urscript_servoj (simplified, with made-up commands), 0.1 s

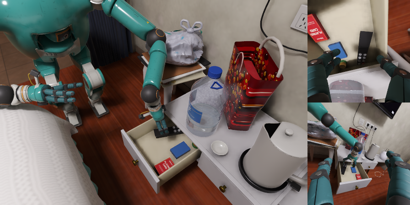R joints 51 58 -25 129 88 -18 29, 493 -16 624, 36 93 -7, 86 -30 42, 126, tips 0 -75 146, 12 74 147, -12 74 147. L joints 84 53 -54 78 51 -86 26, 604 290 339, 2 25 -97, -96 29 6, 88, tips 0 53 145, 12 -52 147, -12 -52 147. Torso joints 126. Camera 1076 -22 1086, -60 34 -72, 51 86 -2
right: servoj([0.8887, 1.0210, -0.4402, 2.2458, 1.5415, -0.3063, 0.5046])
right: rq_move(0)
right: set_thumb([0.000, -0.075, 0.146])
right: set_index([0.012, 0.074, 0.147])
right: set_middle([-0.012, 0.074, 0.147])
left: servoj([1.4643, 0.9293, -0.9403, 1.3684, 0.8972, -1.4950, 0.4572])
left: rq_move(77)
left: set_thumb([0.000, 0.053, 0.145])
left: set_index([0.012, -0.052, 0.147])
left: set_middle([-0.012, -0.052, 0.147])
set_torso([0.126])

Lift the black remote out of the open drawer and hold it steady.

left: servoj([1.4547, 0.9231, -0.9421, 1.3498, 0.8903, -1.4755, 0.4502])
left: rq_move(79)
left: set_thumb([0.000, 0.053, 0.146])
left: set_middle([-0.012, -0.052, 0.146])
